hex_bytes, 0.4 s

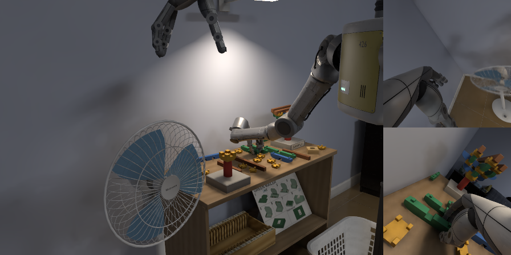R 352 606 1670, 12 99 8, 82 -14 55, 26, tips 15 30 134, 25 72 135, 7 72 135, -11 43 71. L 0 -2 625, 0 100 0, 100 0 -2, 104, tips 9 10 133, 25 -112 135, 6 -113 135, -11 -113 131. Base. Camera 629, -1 26 97, 100 5 0

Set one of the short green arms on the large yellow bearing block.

800800800800800800DCC81185B8008007A88008007B17FF800800800800800800800800800000800800800800800800800800800800800800800800800
